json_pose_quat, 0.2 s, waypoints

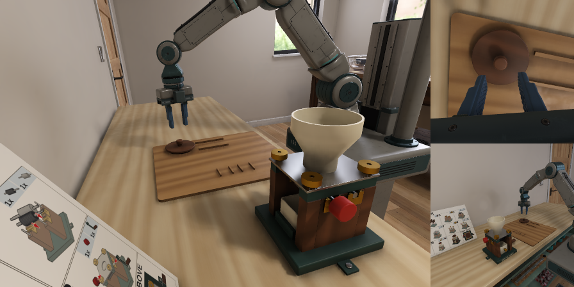R 606 -99 105, 0 0 -100, -95 -31 0, 40. Base. Camera 667 673 342, -22 -90 -39, -96 26 -6
{"arm": {"position": [0.606, -0.099, 0.105], "rotation": [0.001, -0.808, 0.589, 0.002], "gripper": 0.040}, "base": [0.000, 0.000, 0.000]}

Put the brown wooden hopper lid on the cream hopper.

{"arm": {"position": [0.608, -0.101, 0.105], "rotation": [0.003, -0.805, 0.593, -0.002]}}
